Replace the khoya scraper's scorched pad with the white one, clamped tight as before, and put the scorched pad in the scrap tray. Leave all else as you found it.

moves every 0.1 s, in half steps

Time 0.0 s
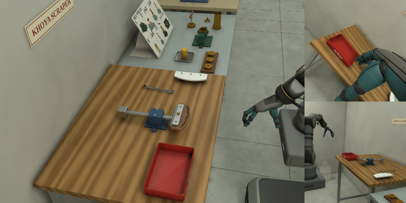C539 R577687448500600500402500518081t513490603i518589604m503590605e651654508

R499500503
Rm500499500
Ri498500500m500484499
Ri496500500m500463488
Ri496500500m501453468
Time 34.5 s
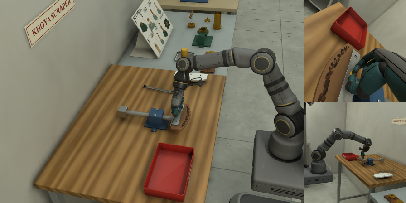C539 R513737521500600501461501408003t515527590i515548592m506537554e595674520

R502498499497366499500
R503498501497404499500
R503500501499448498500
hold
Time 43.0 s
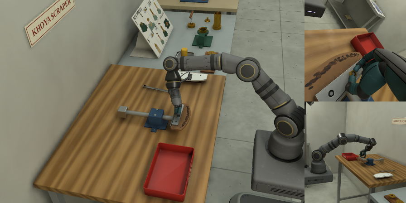C539 R513737521500600500503500400005t515526590i515550592m506538553e583684522

R500496504500626500500t500497500i500502499
R500498504500640500500t500495500i500505499
R500500504500644500500t500498500i499506500m500499504
R502500503500642500500i499504500m500500505
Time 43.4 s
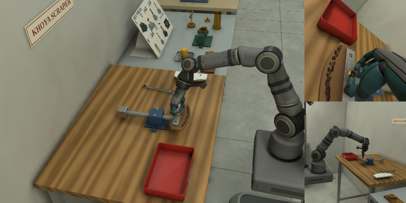C539 R513736521501600500425501434011t514522590i515555591m506537555e598669515

R505500504500638500500m500500505
R505500504500634500500m500500505
R502500503501622502500m500499504
R501498502501606502500
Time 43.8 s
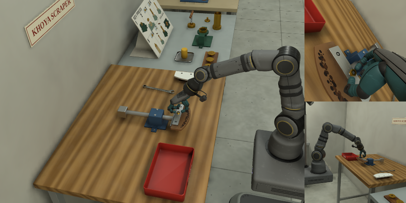C539 R514737522501600500400501507011t514523590i514556591m506536561e608661499

R500498500501594502500m500500502
R499498498500590500500
R497498499500592500500
R497496502501596502500
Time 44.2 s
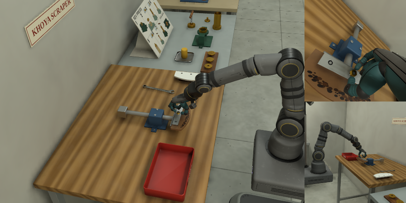C539 R514736521501600499418502557011t514523590i514556591m506537562e608660494

R499498503503606501500
R500500504503620501500e439518489
R501498502503634501500
R500498500502640499500
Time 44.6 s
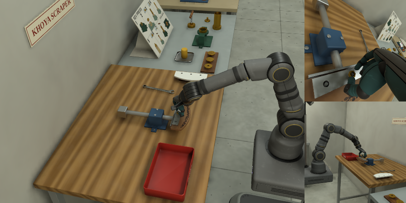C539 R514736521500600499476500597011t514523590i514556591m506537562e599663492

R501500497500644500500
R501502497500644500500
R501504497500636500500
R501506497501618497500
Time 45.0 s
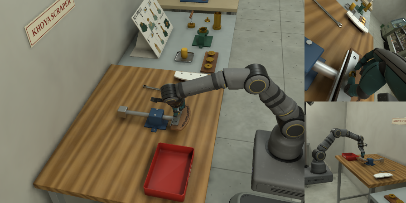C539 R514736521499600500556501583011t514523590i514556591m506537562e581674492

R502506499501590497500
R501502502499552498500
R501500502
hold
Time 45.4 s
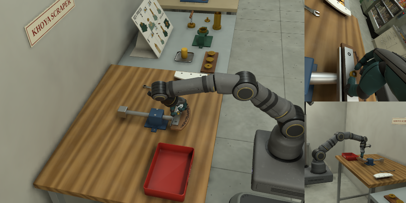C539 R514737521500600500579500561011t514523590i514556591m506537562e572682493

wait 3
Rt500502500i500498500
Rt500505500i500495500
hold
Ri500495500
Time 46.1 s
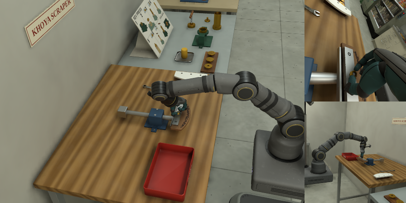C539 R514737521500600499579500562006t514526590i515552591m506537562e572682493

Rt500497500i501495500
Ri501495500
Rt500499500i500499500
Rt500503499i500498498m500500499
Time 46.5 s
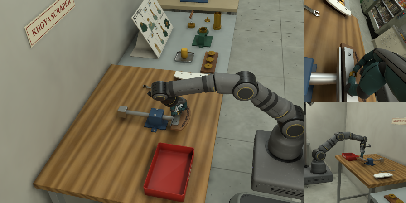C539 R514737521500600499579500562005t514525590i515549592m506537562e572682493

Rt501506498i501496497m500500497
Rt501506498i501495497
R500500500500494500500t501506498i501494497m500500497
R502498503500458500500i501493497m500500497
R501498506500414500500t500506498
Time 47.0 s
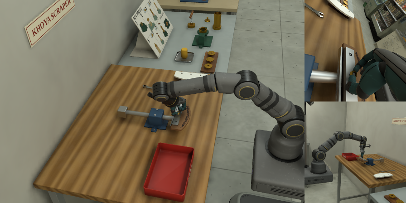C539 R514737521500600499571500571004t515527590i515548591m506537558e574681493

R501498506501378502500m500500497
R500498504501364502500
R498498505500360500500
R498500505500360500500t501507497m500500498
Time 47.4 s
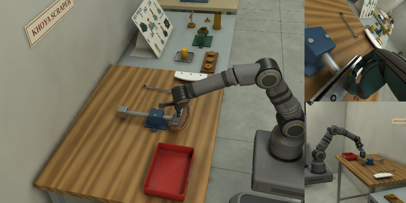C539 R514737521500600499498501600004t515526590i515548591m506537555e590667491

R497500504500360500500
R498500501500362500500
R498500501500376500500m500501498
R498500501498394501500
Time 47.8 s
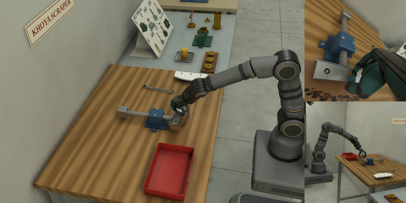C539 R514737522501600500427501569004t515527590i515548591m506537553e605661492

R498500501498408501500
R498498501498412501500
R498500501500412500500e503502530
R497498502499410503500
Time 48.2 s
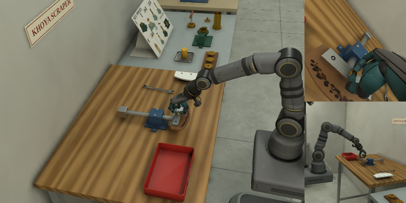C539 R513737521501600501402501522004t515527590i515549592m506538552e608661495

R496498500498400501500
R497498499497384502500
R496498497497368502500
R496498497497360502500
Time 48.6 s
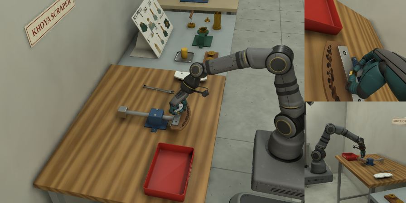C539 R513737521501600501411501454003t515527590i515548591m506538552e604663505

R498496497497358502500
R500498496498360501500
R501498497497360499500
R501498497497362499500
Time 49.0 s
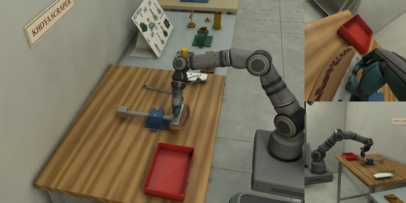C539 R513737520500600500475500403004t515527590i515548592m506538552e592675520

R502498499497390499500
R502498499500436500500
hold
hold
